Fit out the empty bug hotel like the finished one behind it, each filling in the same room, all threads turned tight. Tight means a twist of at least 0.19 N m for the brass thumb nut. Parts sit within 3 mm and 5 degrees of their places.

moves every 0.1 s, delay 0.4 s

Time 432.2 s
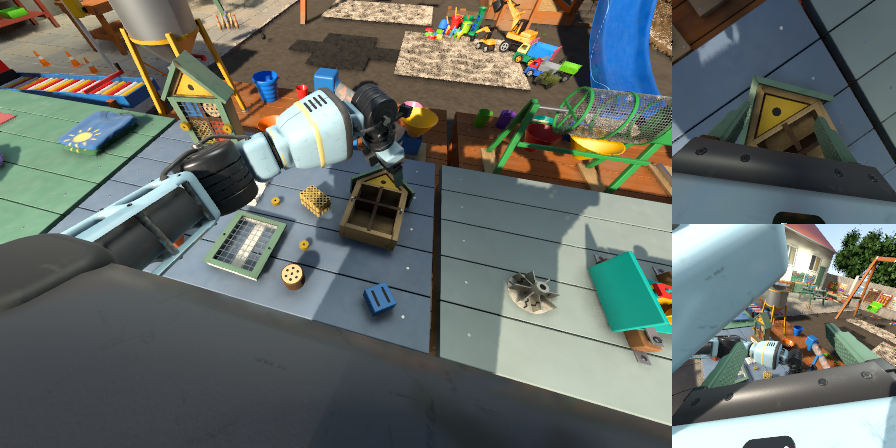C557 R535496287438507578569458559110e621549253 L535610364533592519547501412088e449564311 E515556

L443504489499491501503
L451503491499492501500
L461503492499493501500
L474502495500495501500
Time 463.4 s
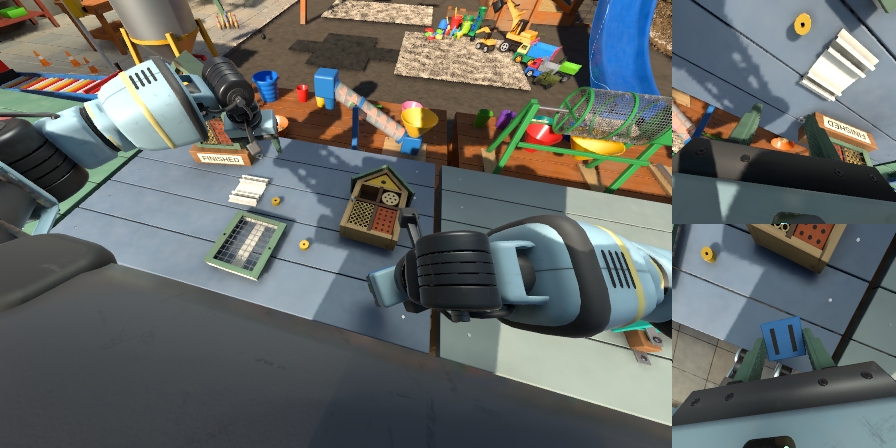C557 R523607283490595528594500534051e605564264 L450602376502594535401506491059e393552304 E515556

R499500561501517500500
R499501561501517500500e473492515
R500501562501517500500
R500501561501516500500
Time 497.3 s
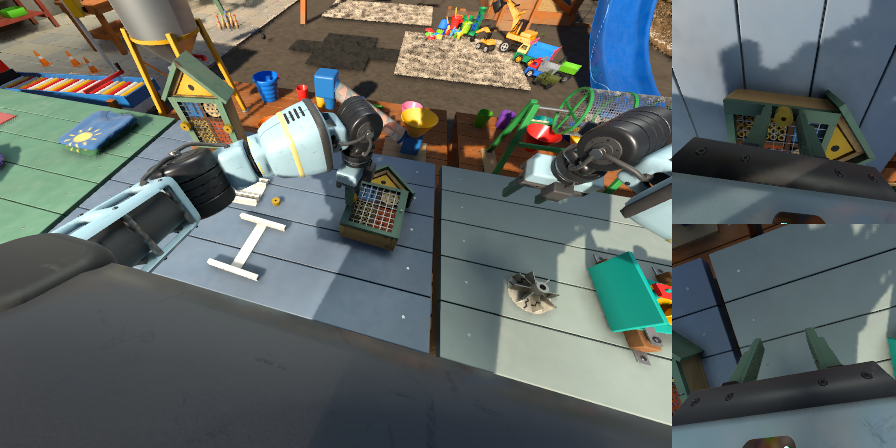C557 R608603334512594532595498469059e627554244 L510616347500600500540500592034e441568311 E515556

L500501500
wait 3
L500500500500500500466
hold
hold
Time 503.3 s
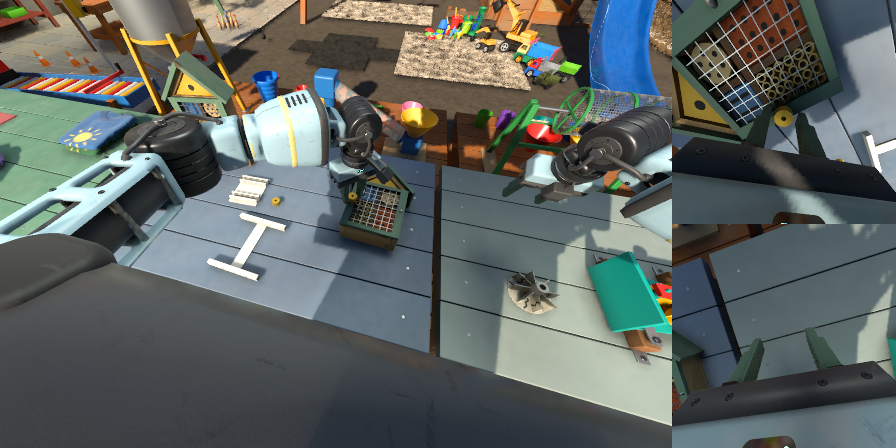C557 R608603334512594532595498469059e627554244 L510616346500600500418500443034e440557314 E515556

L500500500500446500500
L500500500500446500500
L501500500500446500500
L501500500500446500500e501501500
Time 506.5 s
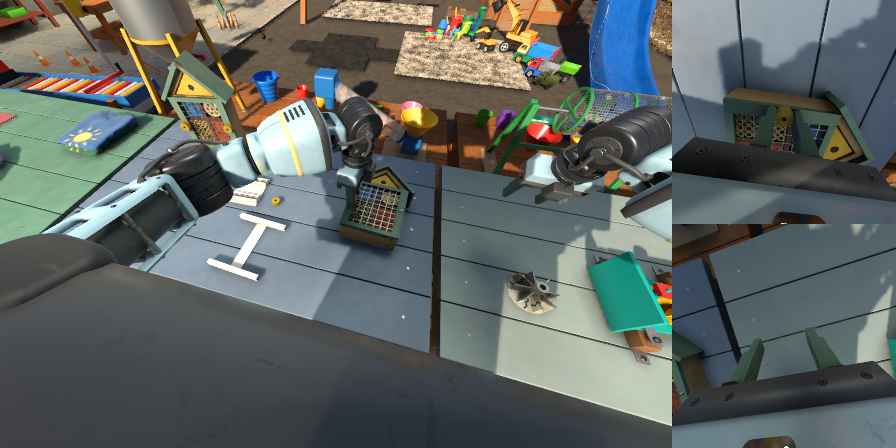C557 R608603334512594532595498469059e627554244 L510616346501600500539499592023e441567312 E515556

L500500500500554500500
L500500500500555500500
L500500500500555500500
L500500500500555500500
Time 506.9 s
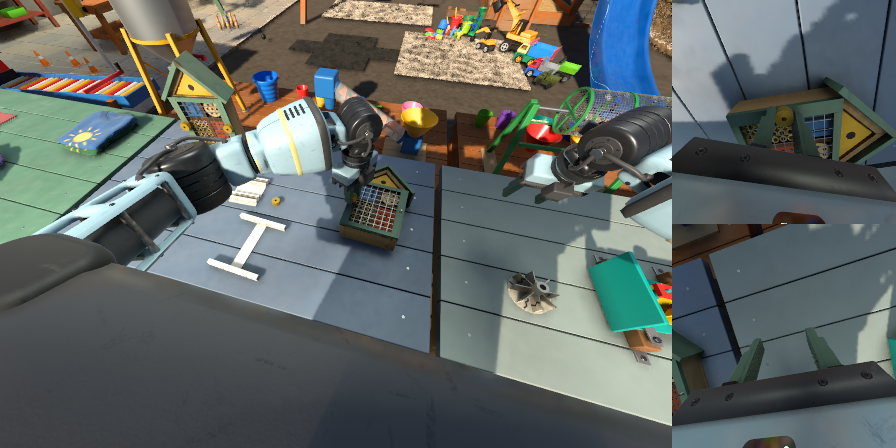C557 R608603334512594532595498469059e627554244 L510616346501600500573499568023e440565312 E515556

L500500500500554500500
L500500500500555500500
L500500500500555500500
L500500500500554499500
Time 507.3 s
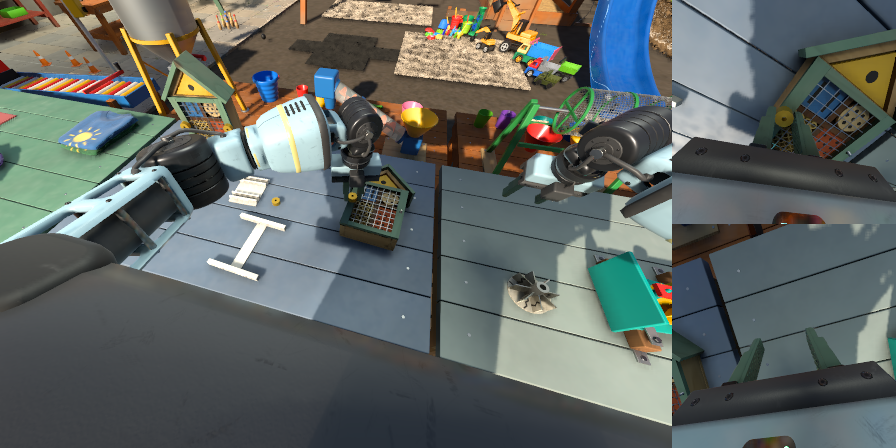C557 R608603334512594532595498469059e627554244 L510616346500600500600500495023e440562313 E515556

L500500500500555499500
L500500500500555500500
L500500500500555500500
L500500500500555500500
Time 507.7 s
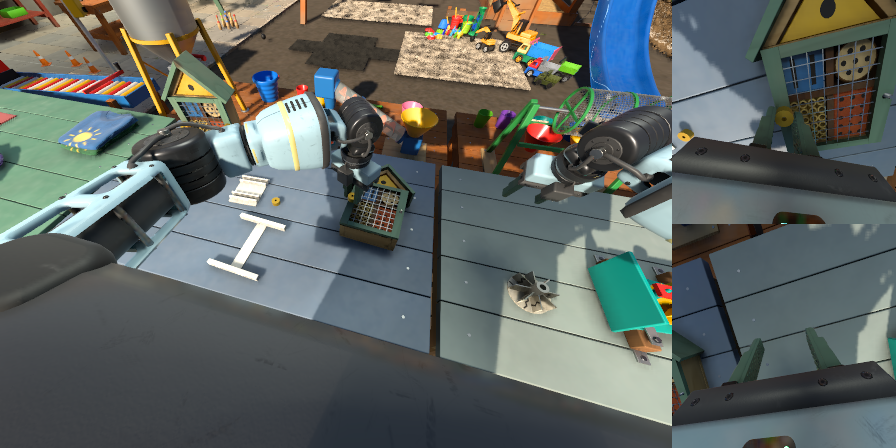C557 R608603334512594532595498469059e627554244 L510616346500600500572500431023e440560314 E515556

L500500500500554500500
L500500500500554500500
L500500500500554500500
L500500500500555500500
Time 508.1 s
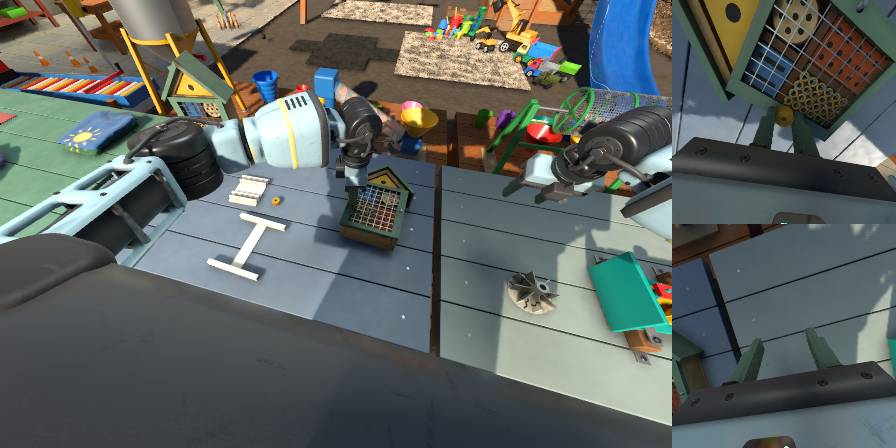C557 R608603334512594532595498469059e627554244 L510616347500600500490500400023e440558314 E515556

L500500500500555500500
L500500500500555500500
L500500499500554500500
L500499499500554500500
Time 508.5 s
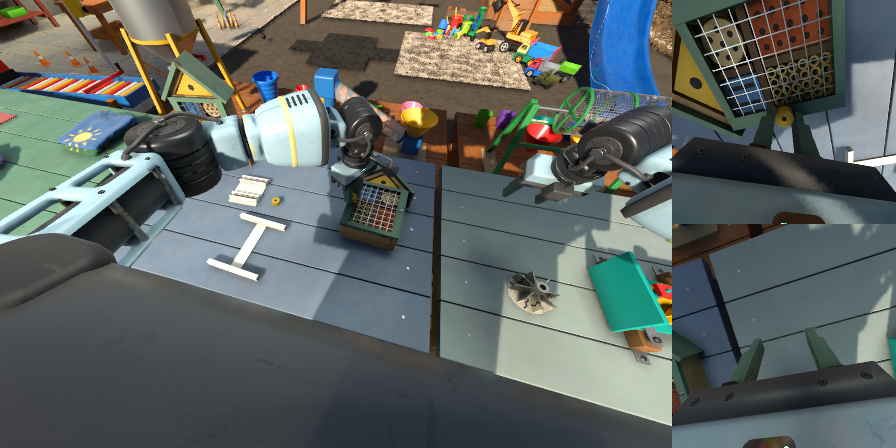C557 R608603334512594532595498469059e627554244 L510616347500600500422500438023e440556315 E515556

L500499499499555500500
L500499500499555500500
L499499500500542500500
L499499500500521500500
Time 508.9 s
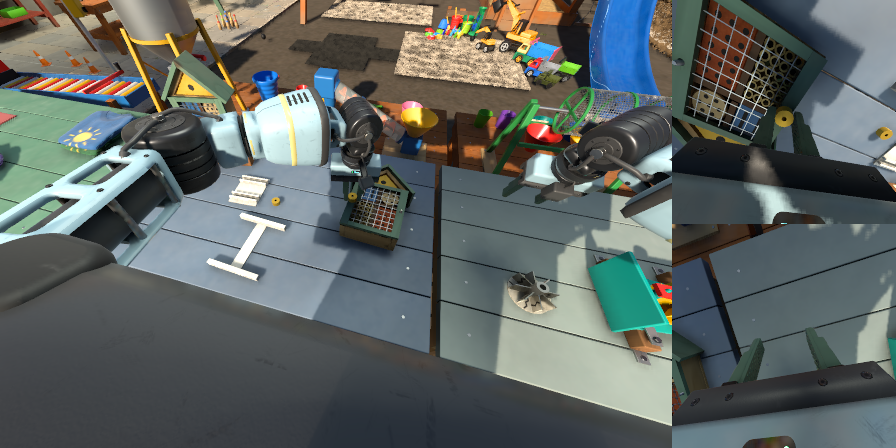C557 R608603334512594532595498469059e627554244 L510616347500600501401500514023e440555315 E515556

hold
hold
L499499500500500500511
hold
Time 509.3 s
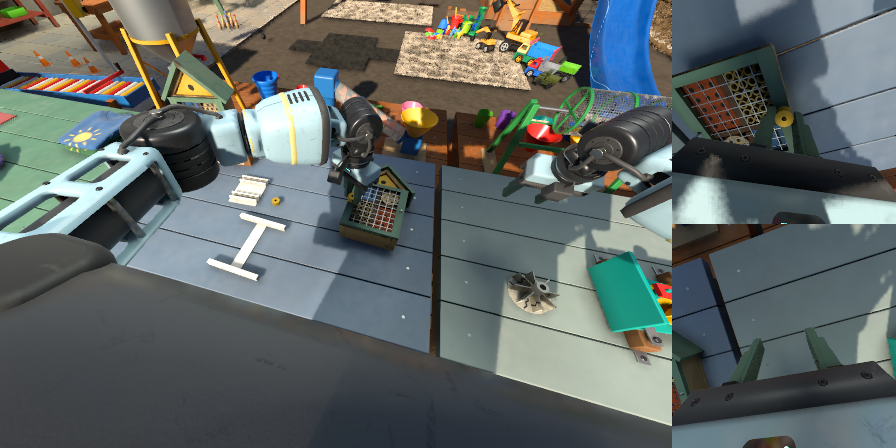C557 R608603334512594532595499469059e627554244 L510616347500600500436500577023e440554315 E515556

hold
hold
L501501500500496500500
L500501500500477500500
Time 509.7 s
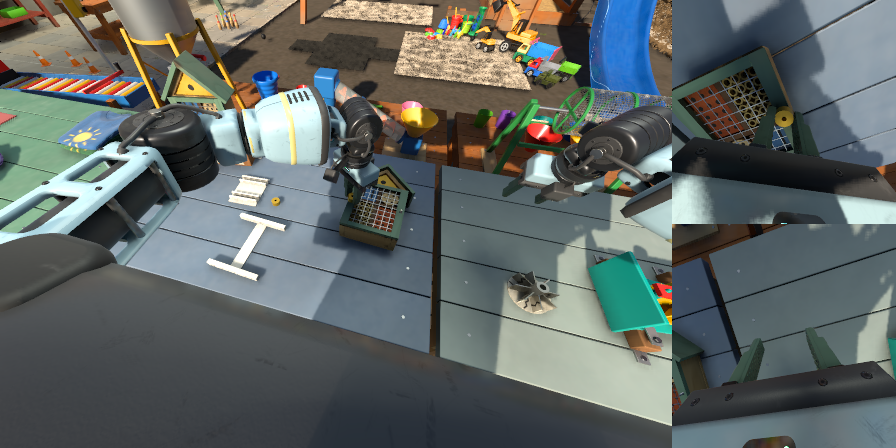C557 R608603334512594532595499469059e627554244 L510616347500600500441500580023e440554315 E515556

L500500500500457500500
L500500500500448500500
L501500500500446500500
L500500500500446500500
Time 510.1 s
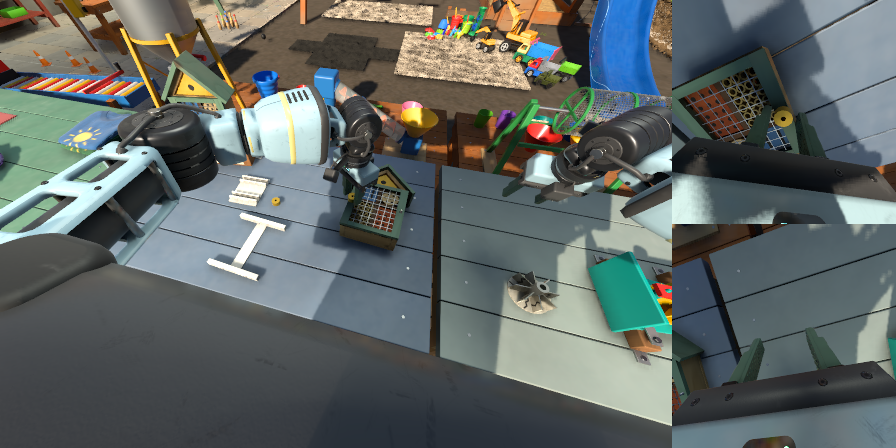C557 R608603334512594532595498469059e627554244 L510616347500600501439500579034e440554315 E515556

L500500500500445500500
L500500499500445500500
L500500500500446500500
L500500500500446500500
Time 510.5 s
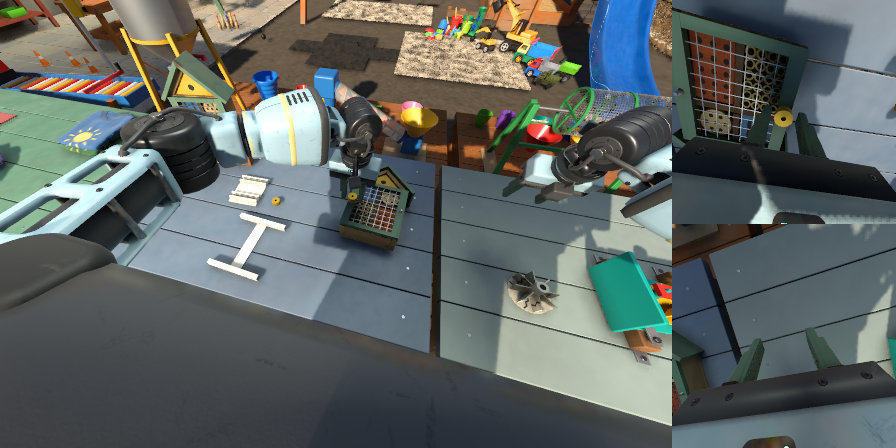C557 R608603334512594532595498469059e627554244 L510616347500600500402500521034e440555315 E515556

L500500500500446500500
L501500500500446500500
L500500500500445500500
L500500500500445500500
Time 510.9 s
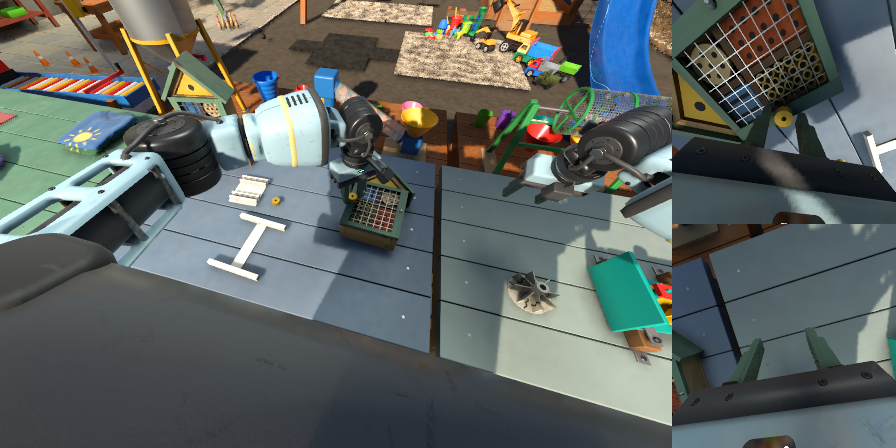C557 R608603334512594532595498469059e627554244 L510616347500600500417500444034e440557315 E515556

L500500500500446500500
L500500500500446500500
L500500500500446500500
L500500500500445500500
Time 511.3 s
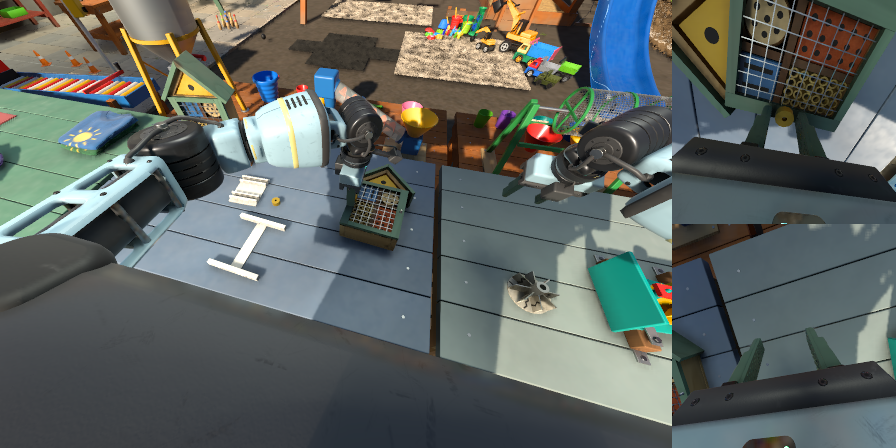C557 R608603334512594532595499469059e627554244 L510616347500600500483500401034e440558314 E515556

L500500500500446501500
L500500500500445500500
L500500500500445500500
L500500500500446500500
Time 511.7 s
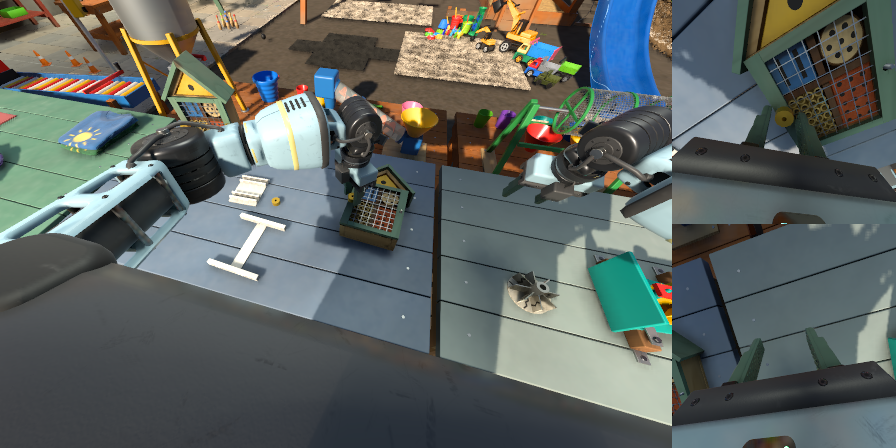C557 R608603334512594532595499469059e627554244 L510616347501600500559500419034e440560314 E515556

L501500500500446500500
L500500500500446500500
L500500500500446501500
L500500499499445500500
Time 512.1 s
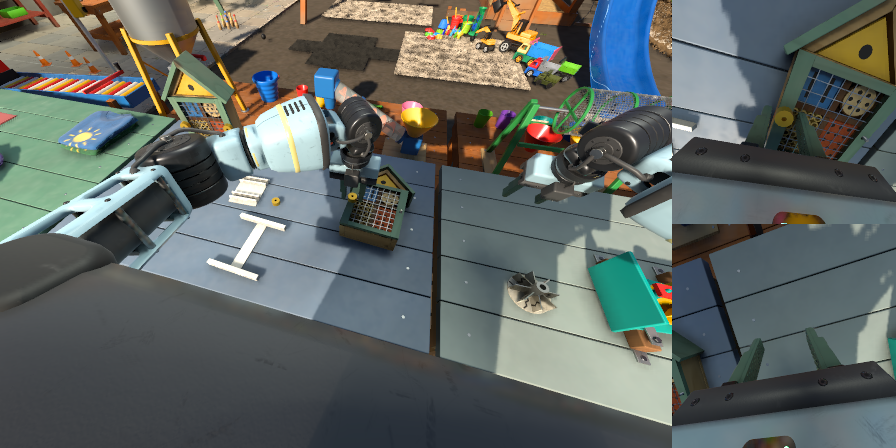C557 R608603334512594532595499469059e627554244 L510616347501600500599499488034e440563313 E515556

L500500500500449500500
L499500500500468500500e500500500
L500500500500488500500
hold
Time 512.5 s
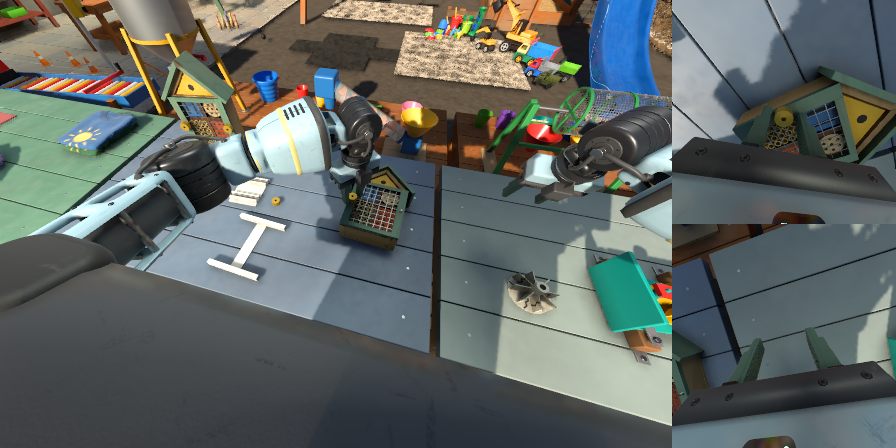C557 R608603334512594532595499469059e627554244 L510616347500600501584499554034e441565312 E515556

hold
L500501500500501500465
L500500500
hold
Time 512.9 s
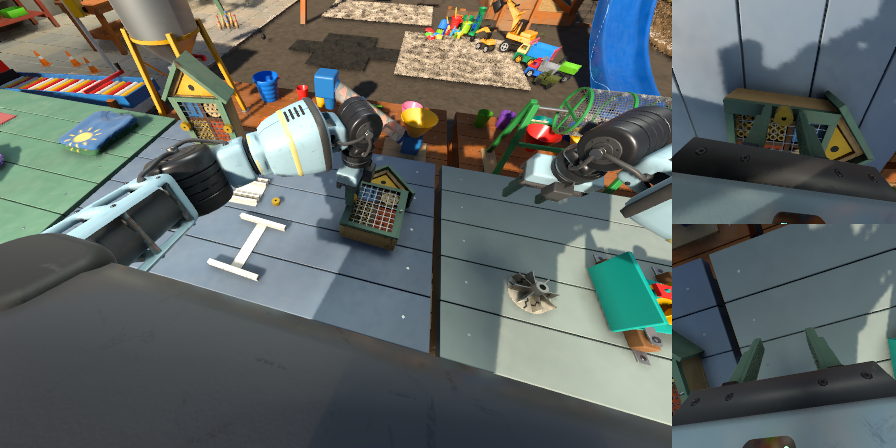C557 R608603335512594532595499469059e627554244 L510616347501600500540499592034e441566312 E515556

hold
L500500500500504500500
L500500500500523500500
L500500500500543500500
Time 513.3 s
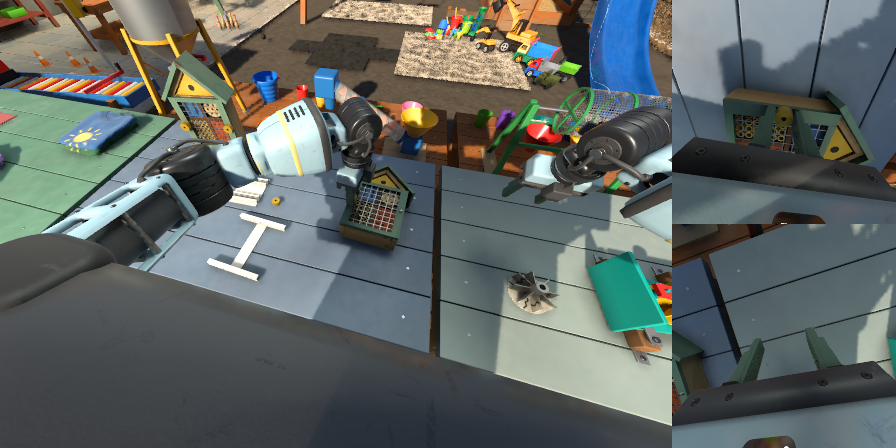C557 R608603334512594532595498469059e627554244 L510616347501600500540499592024e441566312 E515556

L500500500500554500500
L500500500500555500500
L500500500500556500500
L500500500500556500500
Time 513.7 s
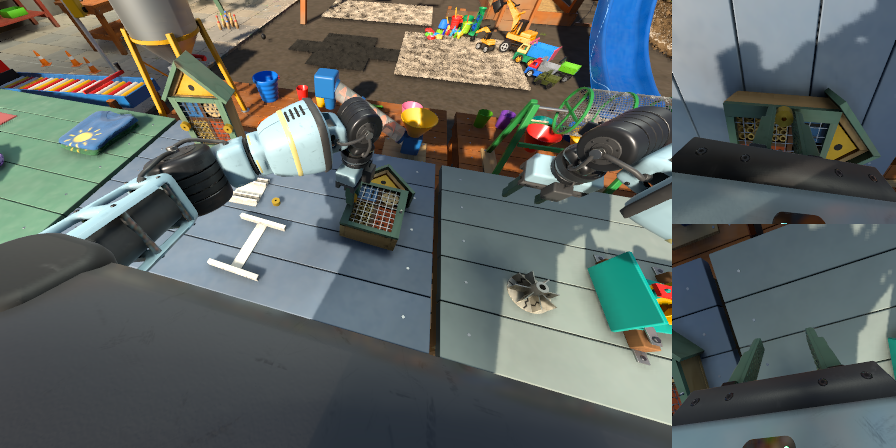C557 R608603335512594532595498469059e627554244 L510616347500600500545499589023e441566312 E515556

L500500500500556500500
L500500500500556500500
L500500500500556500500
L500500500500556500500
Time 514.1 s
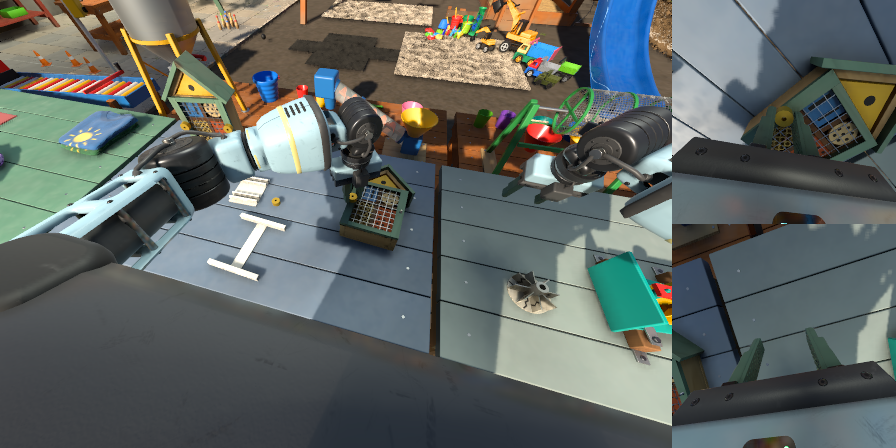C557 R608603335512594532595498469059e627554244 L510616347500600500595500532023e440563313 E515556

L500500500500556499500
L500500500500556499500
L500500500500556500500
L500500500500556500500
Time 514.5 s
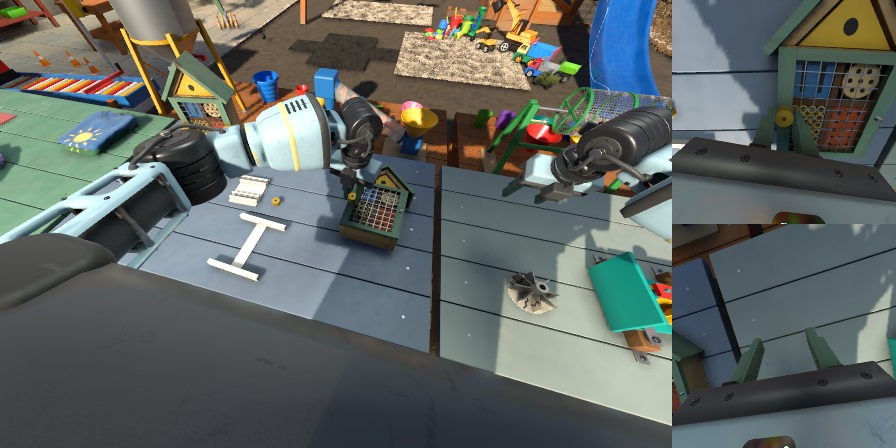C557 R608603335512594532595498469059e627554244 L510616347500600500582500443023e440561314 E515556

L500499500500556500500
L500499500500556500500
L500499500500557500500
L500499500500554500500
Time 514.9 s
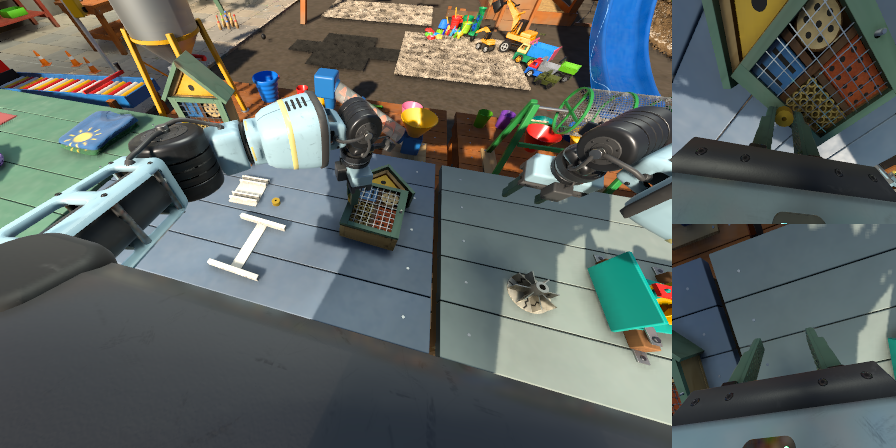C557 R608603335512594532595498469059e627554244 L510616347500600500514500401023e440559314 E515556

L500499500500544500500
L500499500500533500500
L500499500500528500500
L500499500500527500500
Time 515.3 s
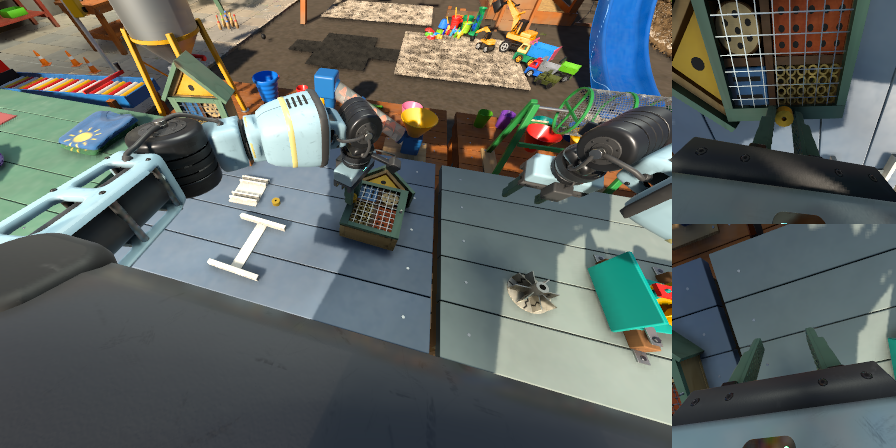C557 R608603334512594532595498469059e627554244 L510616347500600500445500417023e440557314 E515556

L500499500500527500500
L500499500500526500500
L500499500500517500500
hold
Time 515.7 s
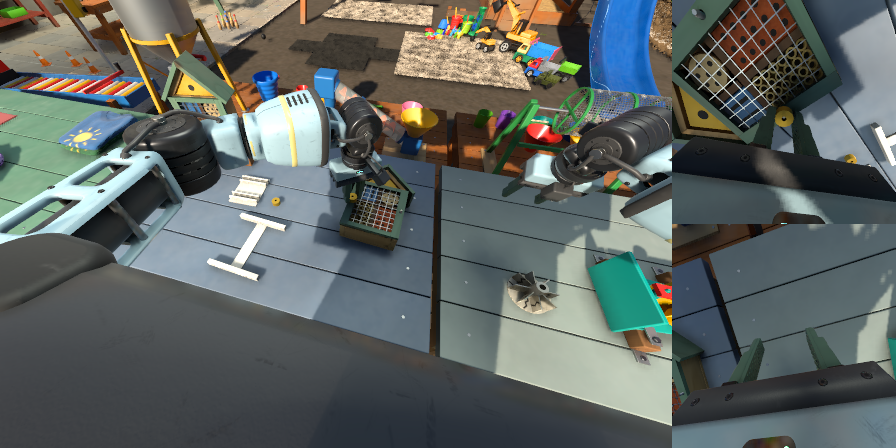C557 R608603334512594532595498469059e627554244 L510616347500600500405500468023e440556315 E515556

hold
hold
hold
hold
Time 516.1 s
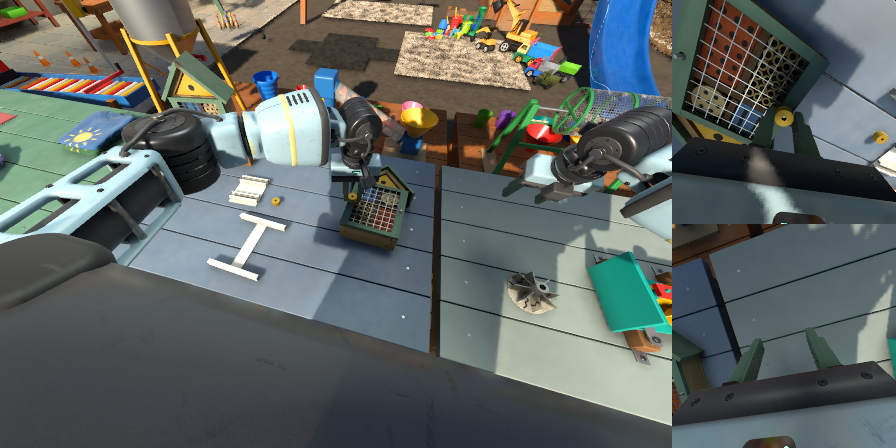C557 R608603334512594532595498469059e627554244 L510616347500600501400500500024e440555315 E515556

L500499499
hold
hold
L500499499500500500511
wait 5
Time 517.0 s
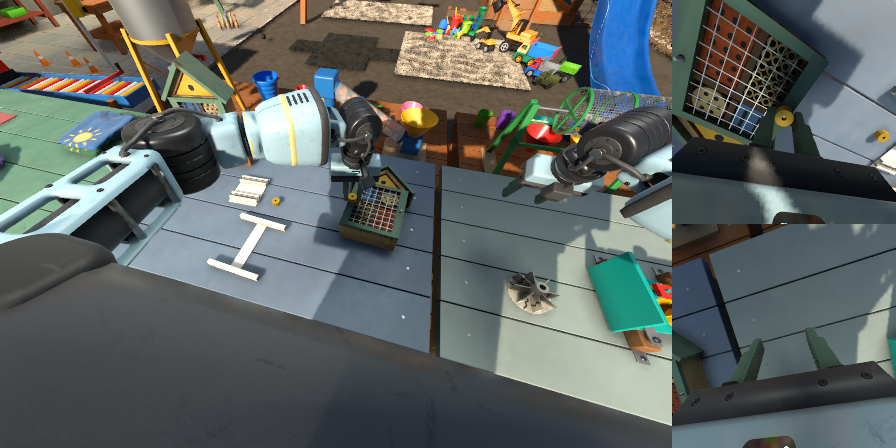C557 R608603334512594532595498469059e627554244 L510616347500600501400500501024e440555315 E515556

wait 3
L500501501
hold
hold
L500500499
L499498499
L494489501500495500500
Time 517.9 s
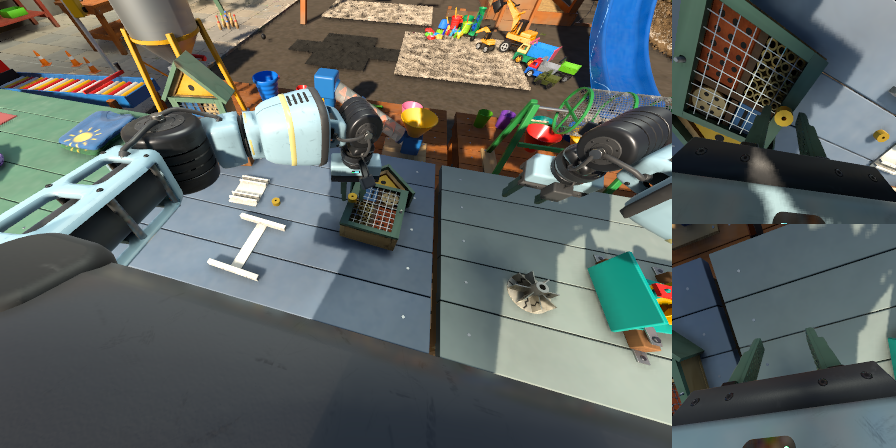C557 R608603335512594532595498469059e627554244 L510616347500600501400500501035e440555315 E515556

L488481503500488500500
L478484504500478500500
L470493505500469500503
L465499506499464500500
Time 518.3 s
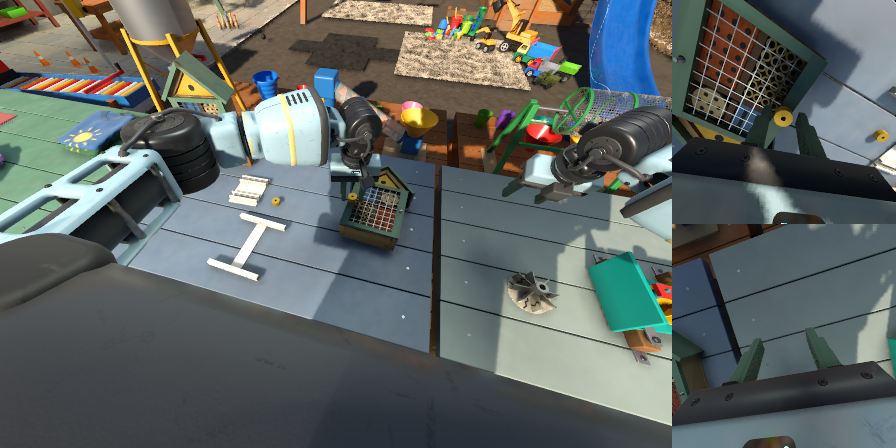C557 R608603335512594532595499469059e627554244 L510616346500600501400500501035e439555315 E515556

L464501506499463500500
L465501505500464500500
L465500505500464500500
L465501506500464500500
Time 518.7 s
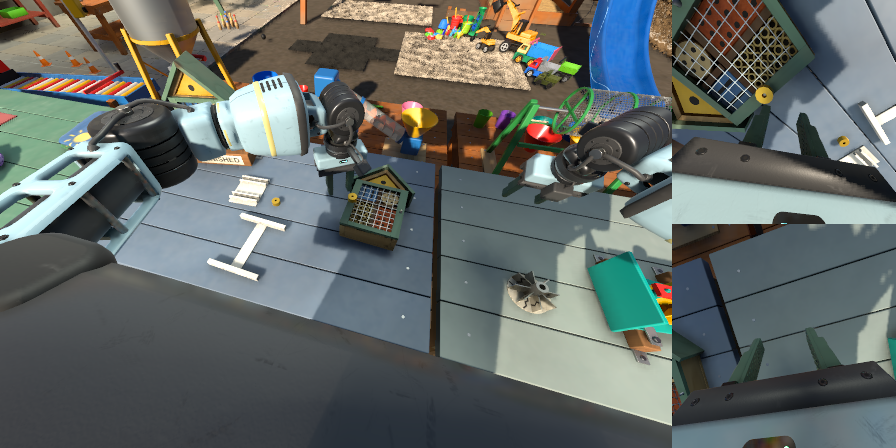C557 R608603335512594532595499469059e627554244 L499610348500600501407500464038e431553315 E515556

L465501506500464501503
L465501506500464501500
L465501506500463500500
L465501506500464500500
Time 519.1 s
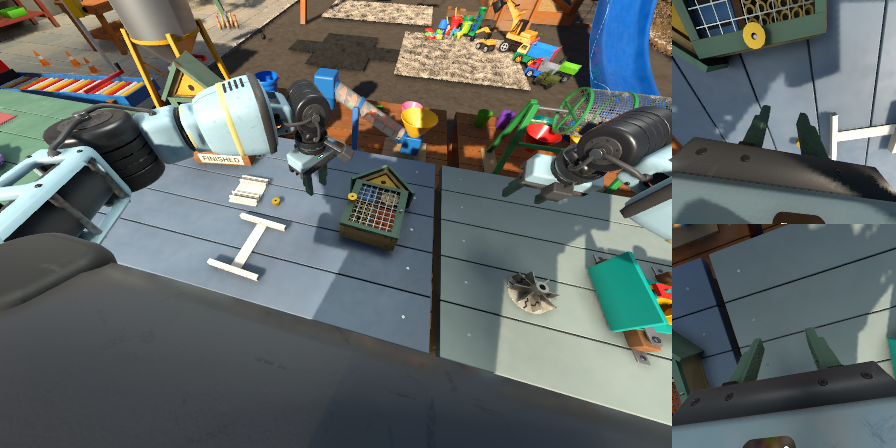C557 R608603335512594532595499469059e627554244 L484610351501600500439501421038e418554313 E515556

L465502506500464500500
L465506506500464500500
L468511505500467500500e480502490
L479517503500478500500e488503494
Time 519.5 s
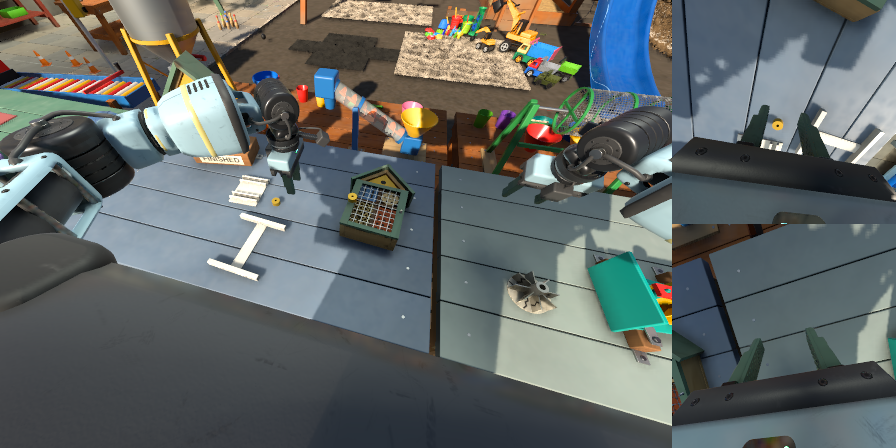C557 R608603335512594532595499469059e627554244 L471611353500600501482501402041e406554310 E515556

L490520501500490501500
L497514500500496501500
L499506501
hold
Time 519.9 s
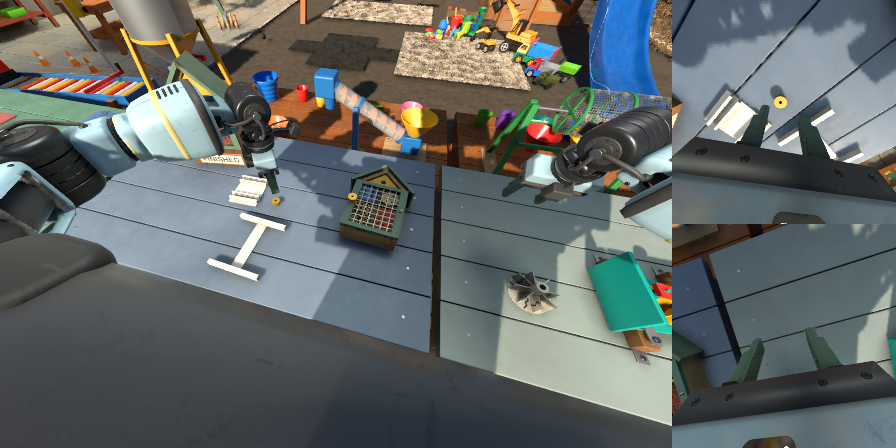C557 R608603334512594532595498469059e627554244 L455614356500600501537500407041e397555305 E515556

L500501500
hold
hold
L501512499
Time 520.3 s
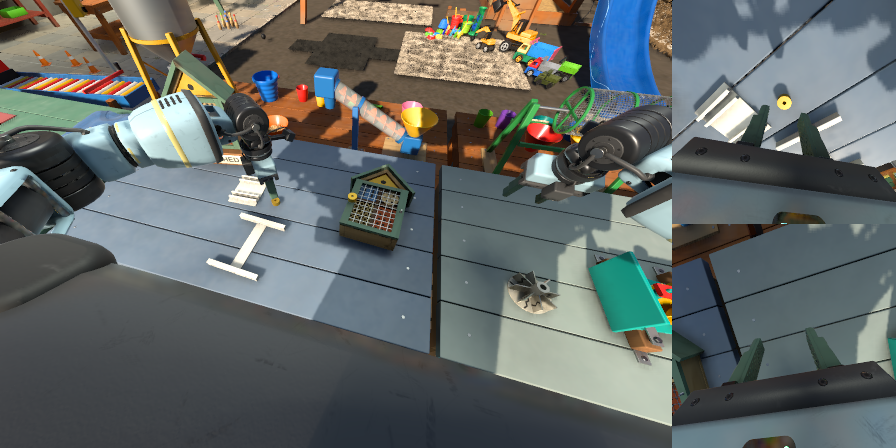C557 R608603334512594532595499469059e627554244 L453619356500600500543501410041e396556305 E515556

L501524499
L500526499
L500518501
L500514500
L500512500
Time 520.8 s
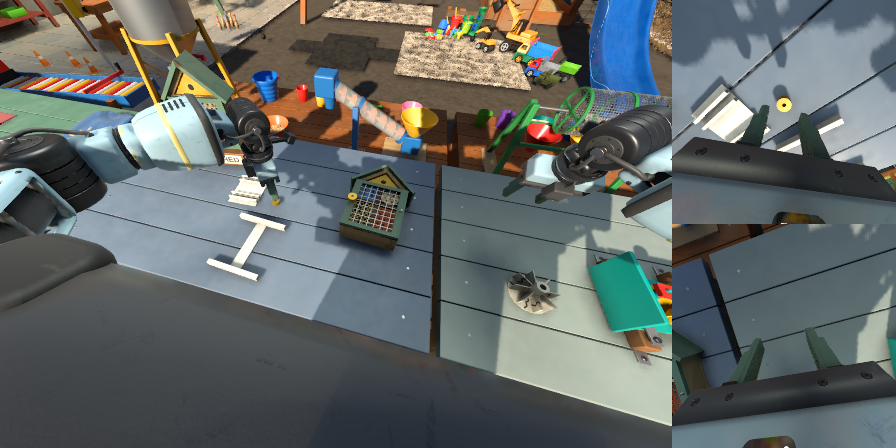C557 R608603334512594532595499469059e627554244 L453623355499600500542501409041e396557305 E515556

L500508500
hold
hold
hold
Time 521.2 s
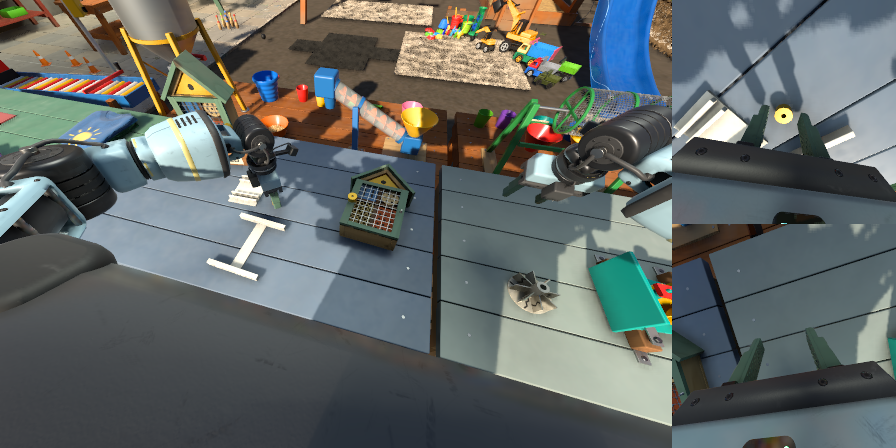C557 R608603334512594532595498469059e627554244 L453630355500600500542501409041e397561304 E515556

L499500500500500500460
hold
L500500500
hold
hold
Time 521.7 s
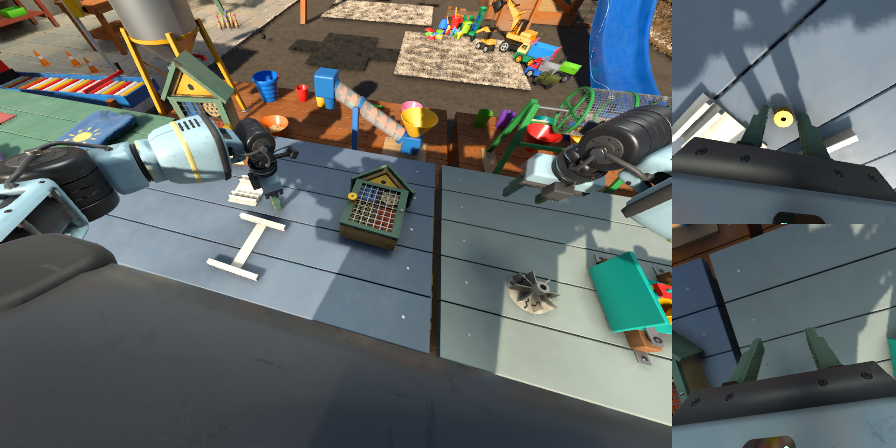C557 R608603334512594532595498469059e627554244 L453632355500600500542501409041e398562304 E515556

hold
L500488500
L500475500
L500463501
L503459500500499500500
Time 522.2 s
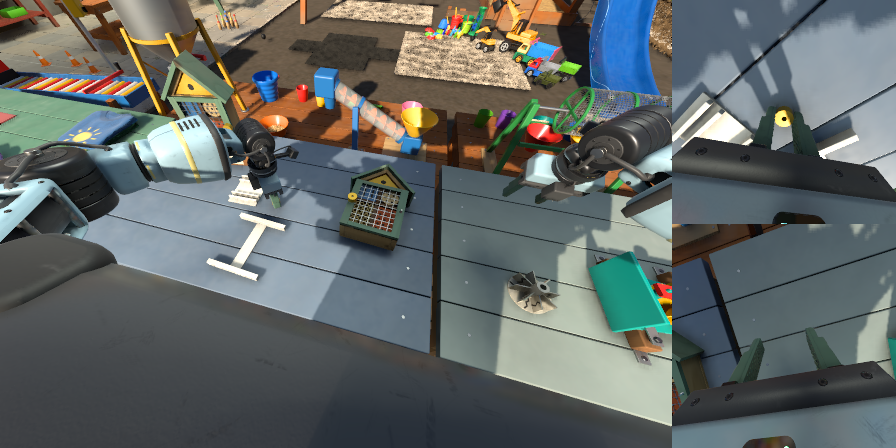C557 R608603334512594532595498469059e627554244 L453632355500600500542501409023e398562304 E515556

L513460497500491500500
L524467494500481500500
L536480492500472500500
L543493490500466500500e529499513
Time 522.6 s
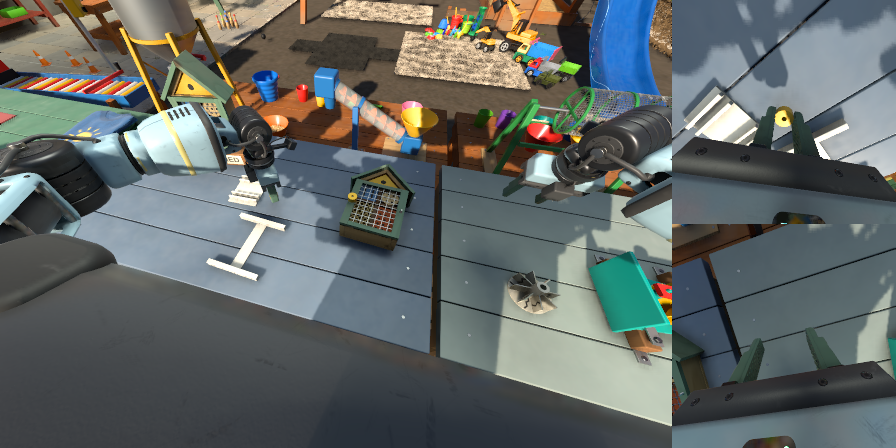C557 R608603334512594532595498469059e627554244 L453623356500600501542501409023e396558304 E515556

L546500490500464500500e532501512
L545500490500464500500
L545501489500464500500
L546500489500464500500
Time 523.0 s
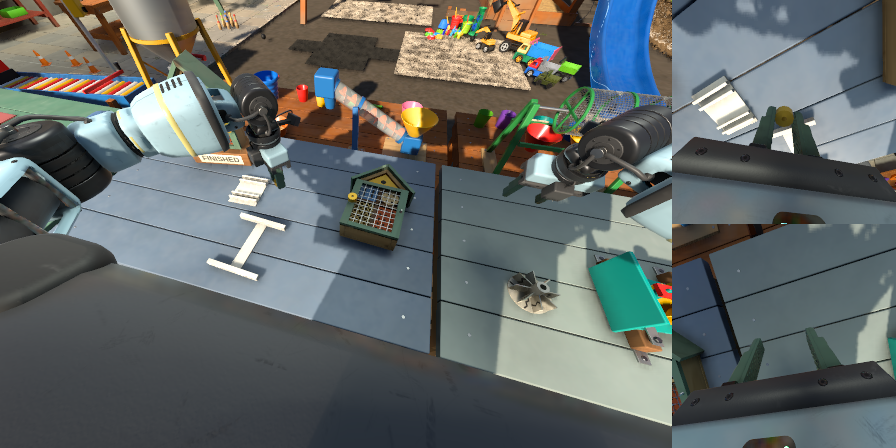C557 R608603334512594532595498469059e627554244 L460609354500600501559501419023e400554307 E515556

L546500489500463500500
L546500490500463500500
L545500490500464500500
L546500489500464500500
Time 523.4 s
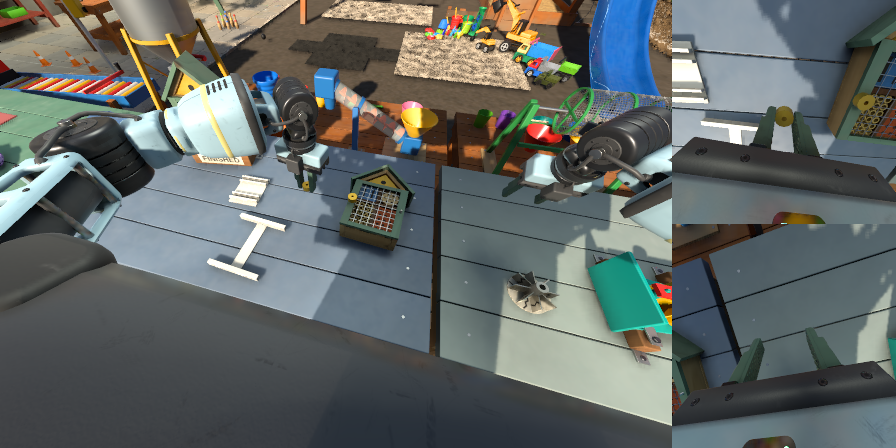C557 R608603335512594532595498469059e627554244 L482609349500600500594501466023e415556312 E515556

L546500489501464500500
L546500490501463500500
L545499490500463499500
L545500490500464499500
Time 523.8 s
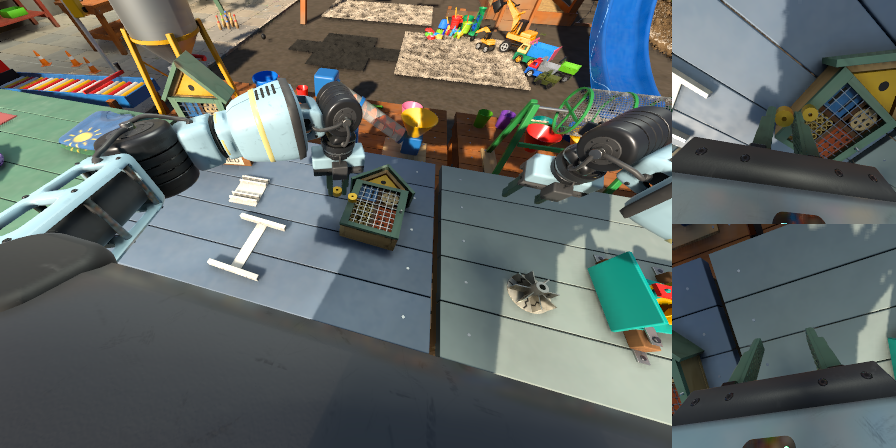C557 R608603334512594532595498469059e627554244 L502609345500600500598500519023e431558314 E515556

L545500489501464500500
L543501490501466500500
L532506493501475500500
L519512496500485500500
